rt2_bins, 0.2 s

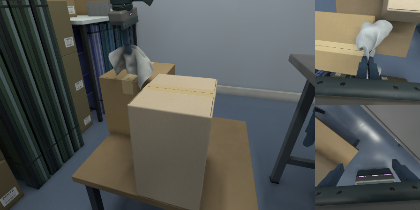R 693 44 730, 0 0 -100, 0 -100 0, 110. L 506 612 839, 9 9 -99, -70 -70 -13, 3. Camera 298 -26 973, 39 79 -48, 89 -45 -2

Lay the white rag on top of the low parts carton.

0 128 128 128 128 128 128 0 150 159 138 130 127 128 242
